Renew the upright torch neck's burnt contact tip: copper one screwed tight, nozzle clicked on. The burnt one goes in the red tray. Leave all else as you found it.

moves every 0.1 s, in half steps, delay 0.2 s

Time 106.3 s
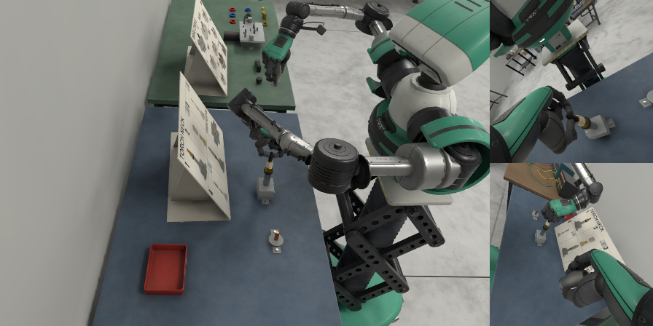C544 R544678540500600500444500417021t514529624i523565625m506564624r490543556l478542551e629644597 L538703468500600499404500471000t515465607i519444608m507456564r490459557l478459551e561644401

L500500496502380501500
L500500494502382501500e550460414
L502500494502394501500
L504500495502408501500
L504500495499418502500e530420489
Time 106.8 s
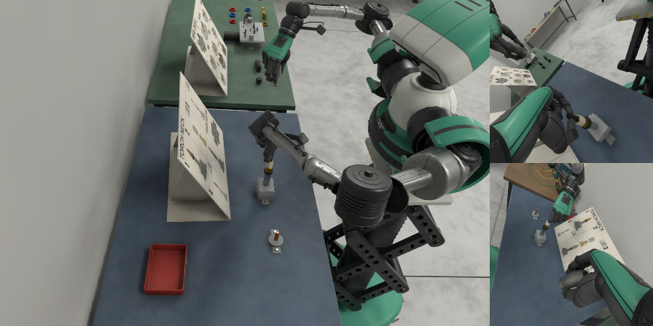C544 R544678540500600500444500417021t514529624i523565625m506564624r490543556l478542551e629644597 L537703468500600500481500402000t516465606i519444608m507455563r490458556l478459551e570639377

Rt504518495m500493498 L506500496499432502500e523402518
L506500496500442500500
L508500497498446499500e517418539
L508502497498448499500e508458523
L510502497497440501500e494512498
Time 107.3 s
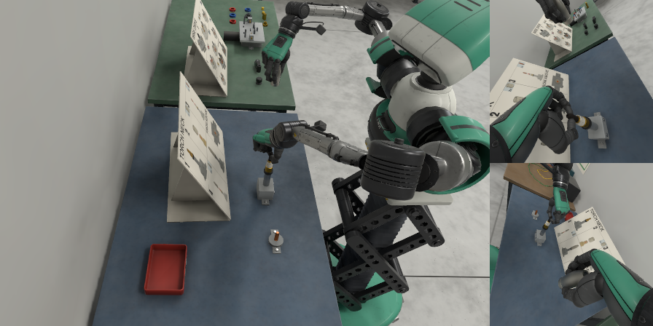C544 R544678540500600500444500417021t516529624i524565625m506564625r490543556l478542551e629644597 L537703467501600501546501411000t516464607i519444608m507455563r490458556l478459551e578619375

L510500497497428501500e481550488
L507500499499418502500e470560499
L507500499499404502500
Rt501517495 L508500501498390499500e455506579
L508500501498382499500e454496602
